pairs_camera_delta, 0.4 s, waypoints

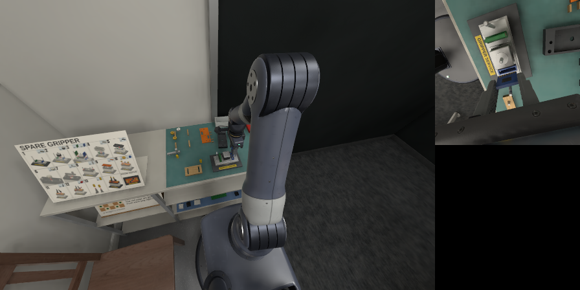R 82 21 764, -1 62 78, -22 -77 60, 35. Base. Head -13 52. Camera 732, 1 -62 -79

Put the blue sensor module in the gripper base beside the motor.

position x=+0 y=+11 z=+15 rotation rx=+0.2 ry=+0.1 rz=-0.1 grip=-35 | base forward=+0 left=+0 turn_left=+0.0
